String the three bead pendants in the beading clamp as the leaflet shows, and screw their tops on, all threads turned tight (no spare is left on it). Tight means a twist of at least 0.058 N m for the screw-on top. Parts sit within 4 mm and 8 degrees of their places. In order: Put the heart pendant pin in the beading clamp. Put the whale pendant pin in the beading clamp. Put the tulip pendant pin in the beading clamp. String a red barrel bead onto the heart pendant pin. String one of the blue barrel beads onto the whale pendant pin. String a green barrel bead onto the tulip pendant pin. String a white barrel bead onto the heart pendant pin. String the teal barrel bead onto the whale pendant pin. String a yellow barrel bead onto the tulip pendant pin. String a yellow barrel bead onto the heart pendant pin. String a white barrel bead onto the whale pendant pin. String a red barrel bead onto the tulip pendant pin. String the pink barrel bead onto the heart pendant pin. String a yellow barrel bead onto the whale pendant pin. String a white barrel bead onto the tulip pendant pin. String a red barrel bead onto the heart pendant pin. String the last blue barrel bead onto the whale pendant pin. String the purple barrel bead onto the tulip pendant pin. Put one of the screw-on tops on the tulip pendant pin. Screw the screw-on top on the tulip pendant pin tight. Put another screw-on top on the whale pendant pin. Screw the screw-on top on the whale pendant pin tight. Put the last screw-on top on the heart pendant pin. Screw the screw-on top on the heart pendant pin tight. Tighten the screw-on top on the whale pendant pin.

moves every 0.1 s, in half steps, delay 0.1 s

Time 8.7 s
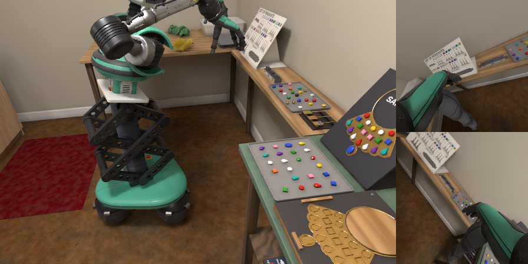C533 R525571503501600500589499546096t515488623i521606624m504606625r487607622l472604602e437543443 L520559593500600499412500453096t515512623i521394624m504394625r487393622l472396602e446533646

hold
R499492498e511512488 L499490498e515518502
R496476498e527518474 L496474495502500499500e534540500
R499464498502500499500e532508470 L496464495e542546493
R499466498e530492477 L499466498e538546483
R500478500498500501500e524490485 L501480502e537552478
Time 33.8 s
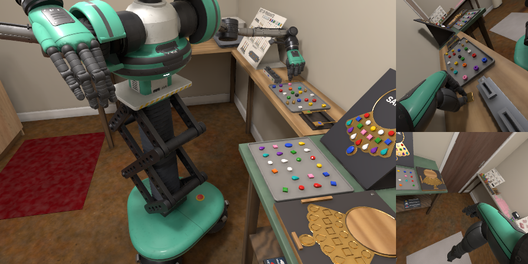C533 R451544357500600500573500431096t515488623i521606624m504606625r487607622l472604602e360523407 L614628562501600495491505600000t515460624i517448626m506456569r490459561l478460555e534570576

hold
hold
hold
L498502501500496500500
L498502501500494500500
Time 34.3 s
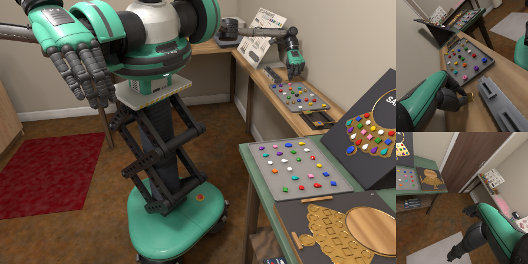C533 R451544357500600500573500431096t515488623i521606624m504606625r487607622l472604602e360523407 L614628562501600495490505599000t515460624i517448626m506456569r490459561l478460555e534570576

L497502503498492501500
L497502503498492501500t501497499
L498502504500492500500
L500502503500492500500i500504499
L498502501500494500500t501497500
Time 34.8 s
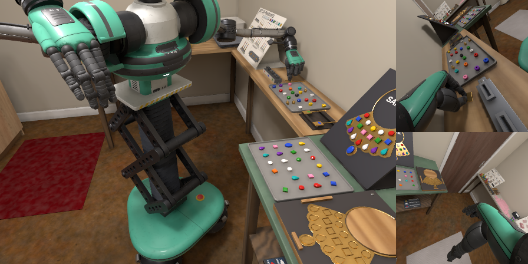C533 R451544357500600500573500431096t515488623i521606624m504606625r487607622l472604602e360523407 L613628563501600495483505598000t515459623i517448626m506456569r490459561l478460555e532571576

L497502503500494500500t501496500
L498504504500492500500
L498504504500492500500
L498504504500492500500i501505498
L497502503500492500500t501497499
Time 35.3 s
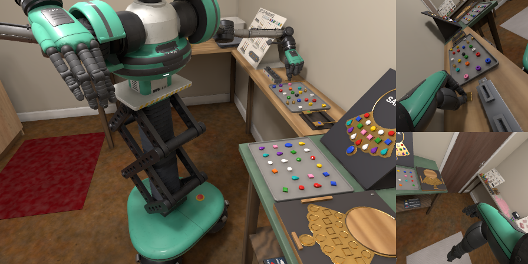C533 R451544357500600500573500431096t515488623i521606624m504606625r487607622l472604602e360523407 L613628563501600495477505597000t514458624i516447626m506456569r490459561l478460555e529572577

L497502503500492500500t501497499i501506498
L500502503500492500500
L500502503500492500500
L497502503500494500500
L497502503500494500500
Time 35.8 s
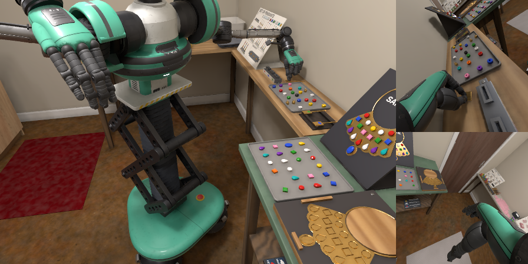C533 R451544357500600500573500431096t515488623i521606624m504606625r487607622l472604602e360523407 L612628564502600495470505595000t514458624i516447626m506456569r490459561l478460555e526573578

L500504503500492500500
L500502503500492500500
L498502504500492500500
L498502504500492500500
L497502503500492500500
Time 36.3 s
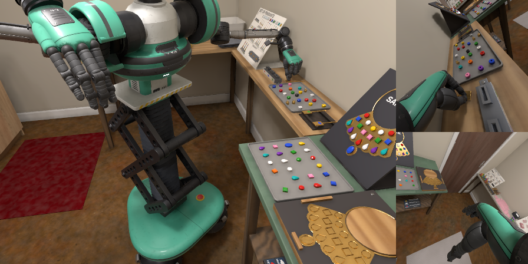C533 R451544357500600500573500431096t515488623i521606624m504606625r487607622l472604602e360523407 L612628565502600495463505593000t514458624i516447626m506456569r490459561l478460555e524574579

L498502501500492500500
L498502501500494500500
L500502503500494500500
L500502503500492500500
L498502504500492500500
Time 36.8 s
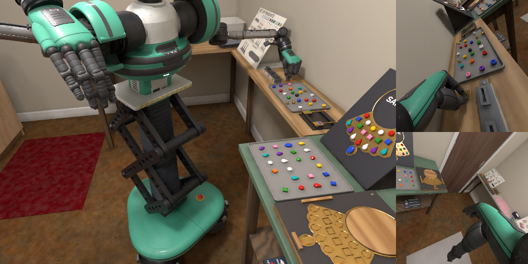C533 R451544357500600500573500431096t515488623i521606624m504606625r487607622l472604602e360523407 L612628565502600495457505590000t514459624i516448626m506456569r490459561l478460555e522575579

L497502503500492500500
L498502501500492500500
L500502503500492500500
L498502504500492500500
L498502504500494500500i501505499
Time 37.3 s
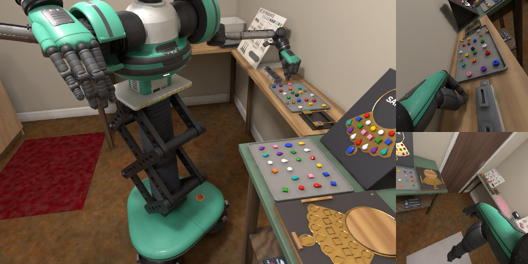C533 R451544357500600500573500431096t515488623i521606624m504606625r487607622l472604602e360523407 L611628566503600495450506586000t514459624i516448626m506456569r490459561l478460555e519575579

L500502503500494500500t501497499
L498502501500492500500
L498502501500492500500
L497502503501492502500
L498502504501492502500i501503499l501501501
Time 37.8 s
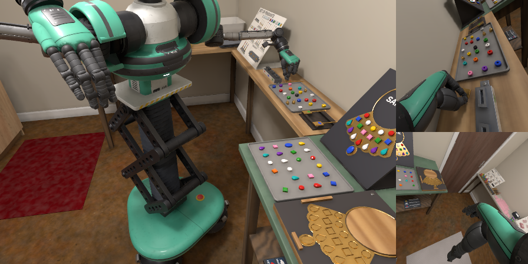C533 R451544357500600500573500431096t515488623i521606624m504606625r487607622l472604602e360523407 L611628566503600495444505583000t514460624i517449625m506456569r490459561l478460555e517576580

L500502503500494500500
L500502503500494500500i500502499
L498502501500492500500t501497499i499500500m500500502r500500501l500500501
L497502503500492500500t500497499m500500503r500500502l500500502
L498502504502494499500i500499500r500500503
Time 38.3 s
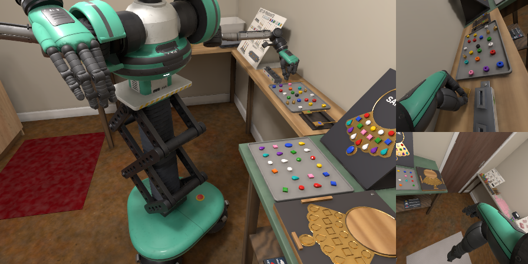C533 R451544357500600500573500431096t515488623i521606624m504606625r487607622l472604602e360523407 L610628567503600495439505579000t515460624i517449626m506457571r490459563l479460557e515577580

Lt500495498i501503499m500500501r500500501l500500501
L501502502500498500500m500500499r500500499l500500499
Lt501496499i501501500
L500502500
Li500501499
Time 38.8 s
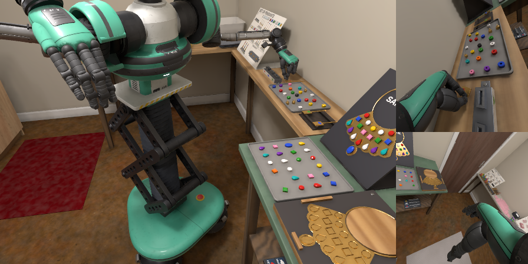C533 R451544357500600500573500431096t515488623i521606624m504606625r487607622l472604602e360523407 L611628567503600496437505577000t514460624i518449626m506457571r490459563l479460557e514577580

L500500500i500502499
L500490497500504500500t500502499i499497500m500500501r500500501l500500501
L503482497500508500500t500512500i498488501m500500502r500500502l500500502
L505484496502516499500t500517500i498481501m500500503
L505492493502526496500i498485500r500500502l500500502
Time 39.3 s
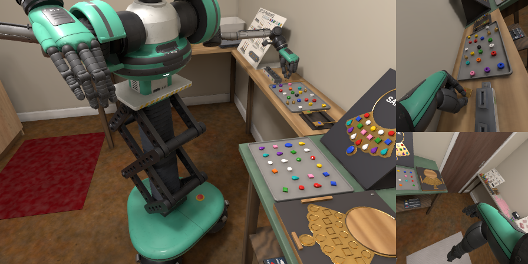C533 R451544357500600500573500431096t515488623i521606624m504606625r487607622l472604602e360523407 L611625567503600496442505581006t515468624i516438626m506457573r490459564l479461558e515576580

L505498493502530496500
L506500492502530496500t500502500r500500501
L506500492502530496500
L505500493502530496500
L503500495500530497500
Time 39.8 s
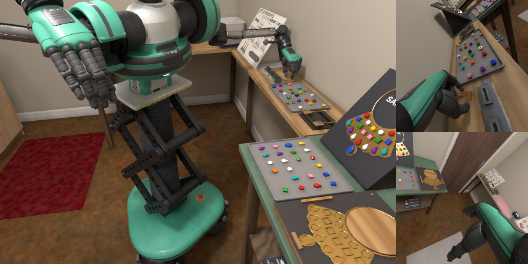C533 R451544357500600500573500431096t515488623i521606624m504606625r487607622l472604602e360523407 L612625565507600496468506594018t515476624i515430626m506457574r490459566l478461559e523574579

L505500493500530497500
L508500493502530496500
L506500495502530496500t500499500
L505500493502530496500e530482495
L505502493502528496500
